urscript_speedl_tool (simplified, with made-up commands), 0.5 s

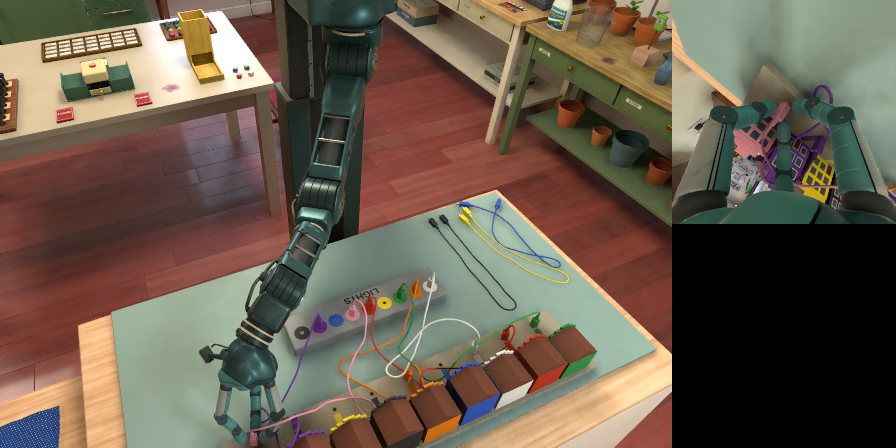R -137 811 338, 5 82 -58, 85 27 46, 24, tips 0 -20 152, 17 10 153, -18 11 152. Base. Camera 1708, 0 70 72, 100 0 0

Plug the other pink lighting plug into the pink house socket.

speedl(in_tool([0.000, 0.000, 0.000, 0.00, 0.00, 0.00]), a=5)
rq_move(241)
set_thumb([0.000, 0.018, 0.000])
set_index([-0.016, -0.011, 0.000])
set_middle([0.012, -0.008, 0.001])
set_base([0.000, 0.000, 0.000])
